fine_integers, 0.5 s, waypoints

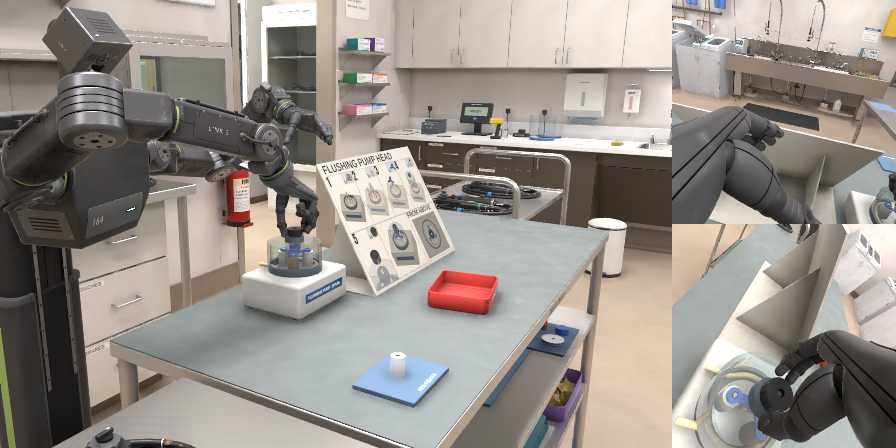R 523 2 1052, -1 -1 -100, 53 85 -2, 39, tips 12 14 105, 20 66 106, 5 65 105, -8 33 50, -18 33 45. L 455 300 1200, 26 -75 -61, -96 -22 -14, 81, tips 13 10 103, 18 -89 104, 3 -89 105, -11 -90 102, -24 -88 86. Base. Camera 898 -1101 1345, -25 94 -24, 97 26 1
52303,175,105212,-8710,-30111,227,3907,1227,1386,10458,1968,6558,10555,483,6549,10501,-819,3337,5025,-1766,3300,4490,45512,30047,119989,18866,-16050,10526,8060,1264,1031,10331,1775,-8900,10427,331,-8949,10526,-1057,-9014,10208,-2366,-8785,8575,0,0,0

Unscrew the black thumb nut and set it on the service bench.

52261,242,105306,-24268,-19879,43,4047,1241,1249,10456,1965,6648,10553,482,6629,10497,-819,3323,5370,-1802,3314,4756,45535,30131,119955,18875,-16053,10534,8060,1264,1029,10332,1776,-8898,10428,331,-8947,10526,-1057,-9014,10208,-2366,-8785,8576,31,-17,-4
